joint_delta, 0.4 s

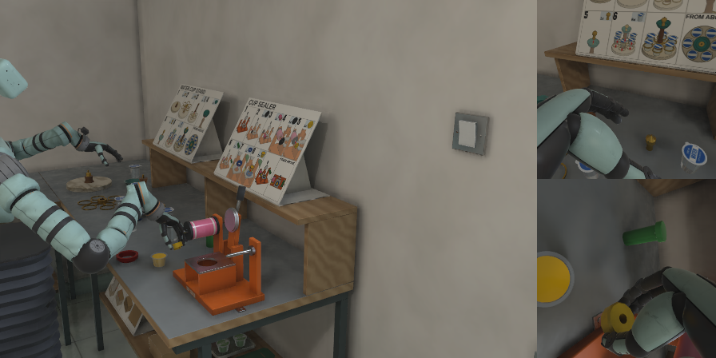R joints 37 43 -29 112 54 -106 45, 528 -248 82, 10 -44 -89, 92 39 -9, 31, tips 13 16 104, 18 60 105, 3 59 105. L joints 26 71 -7 136 66 -88 137, 490 264 252, 46 -54 -70, -77 -64 0, 76, tips 13 5 104, 18 -83 106, 3 -84 105. Torso joints 228. Base. Camera -50 -1712 731, 51 81 -27, 85 -53 0

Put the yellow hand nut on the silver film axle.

R511539454551511452412485t501516496i500489497m500496499 L500500500500500500500501m500500500 B500500500
